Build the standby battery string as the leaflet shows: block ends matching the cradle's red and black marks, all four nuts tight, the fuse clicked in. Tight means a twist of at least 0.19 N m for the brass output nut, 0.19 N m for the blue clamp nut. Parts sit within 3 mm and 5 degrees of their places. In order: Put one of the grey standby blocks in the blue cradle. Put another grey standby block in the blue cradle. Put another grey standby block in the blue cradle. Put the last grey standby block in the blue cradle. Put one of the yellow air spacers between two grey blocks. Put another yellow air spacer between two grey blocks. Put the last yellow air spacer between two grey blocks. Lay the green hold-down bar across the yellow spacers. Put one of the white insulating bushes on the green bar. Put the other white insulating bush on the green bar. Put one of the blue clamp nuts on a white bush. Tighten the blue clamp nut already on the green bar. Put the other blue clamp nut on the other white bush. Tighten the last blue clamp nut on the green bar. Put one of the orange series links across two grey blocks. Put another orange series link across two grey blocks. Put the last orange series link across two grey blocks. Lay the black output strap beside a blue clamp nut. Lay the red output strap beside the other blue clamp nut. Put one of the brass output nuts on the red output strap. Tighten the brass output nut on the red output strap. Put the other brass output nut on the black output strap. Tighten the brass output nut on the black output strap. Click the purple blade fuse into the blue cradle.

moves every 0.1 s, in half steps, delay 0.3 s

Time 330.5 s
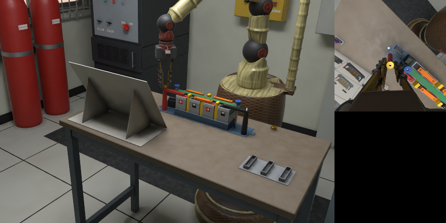C525 R500646637501600500600499495022e584518673

R502502499499588502500
R502502499499564502500
R502500501501534502500
R505498503
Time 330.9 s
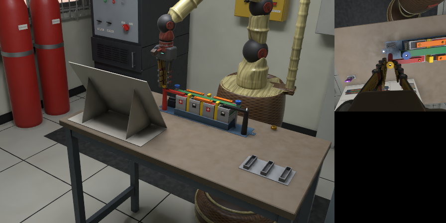C525 R500647636501600500569499427023e584518673

hold
hold
hold
hold
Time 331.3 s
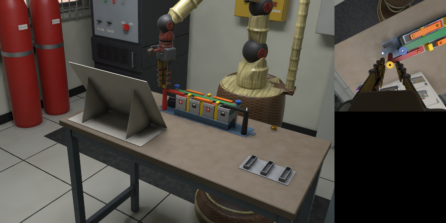C525 R500647636500600500557500418034e584518673

R501498502500478500500
R501498504500452500500
R503500503500422500500
R502500501500400500500
R502498501500392500500
